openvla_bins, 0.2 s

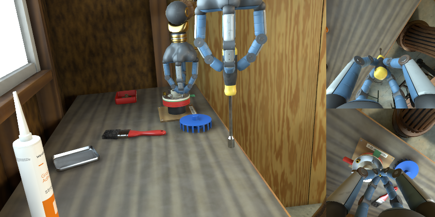R 75 -78 1208, 8 94 32, -18 33 -93, 7, tips 0 -14 179, 12 0 179, 0 12 180, -13 0 179. L 141 -96 657, 8 94 32, 21 -33 92, 26, tips 0 23 177, 22 0 178, 0 -23 178, -21 0 177. Base. Camera 1383, -9 -94 -32

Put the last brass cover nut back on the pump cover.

128 132 129 128 128 128 0 128 128 128 128 128 128 128 128 128 128 128 128 128 128 128 128 128 128 15 128 128 128 128 128 128 128 128 128 128 128 128 128 128 128
